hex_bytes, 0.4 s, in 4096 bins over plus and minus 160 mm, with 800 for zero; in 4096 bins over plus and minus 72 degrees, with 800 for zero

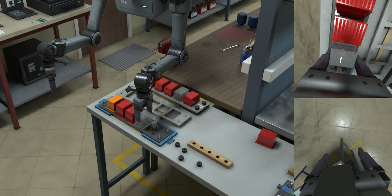R -521 1007 1611, 0 100 0, -33 0 95, 94. L -29 1087 1438, 1 100 0, 68 -1 73, 74. Base. Camera 1154, -1 56 83, 100 1 0

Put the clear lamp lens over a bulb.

8008008008008008000007FF80180C800800800199800800800
